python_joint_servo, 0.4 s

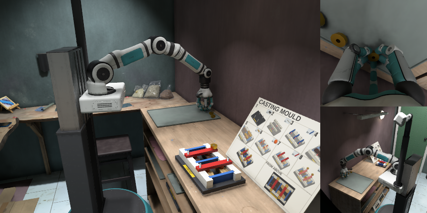R joints -25 65 60 0 55 -60, 691 289 22, 1 0 -100, 9 100 0, 24, tips 0 -19 146, 18 -6 146, 12 17 146, -12 17 146, -20 -6 147. Torso joints 713. Base. Camera 295 -1234 584, 6 94 -33, 100 -7 -3
arm.servo_j([-0.430, 1.129, 1.052, -0.004, 0.952, -1.052])
arm.gripper.move(0.024)
arm.move_thumb(0.000, -0.019, 0.146)
arm.move_index(0.018, -0.006, 0.146)
arm.move_middle(0.012, 0.017, 0.146)
arm.move_ring(-0.012, 0.017, 0.146)
arm.move_little(-0.020, -0.006, 0.147)
torso.move(0.713)
base.move(0.000, 0.000, 0.000)

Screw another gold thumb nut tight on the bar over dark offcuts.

arm.servo_j([-0.392, 0.980, 1.215, -0.004, 0.940, -1.098])
arm.gripper.move(0.010)
arm.move_thumb(0.000, -0.010, 0.141)
arm.move_index(0.004, -0.001, 0.138)
arm.move_middle(0.003, 0.004, 0.138)
arm.move_ring(-0.004, 0.004, 0.139)
arm.move_little(-0.004, -0.002, 0.138)
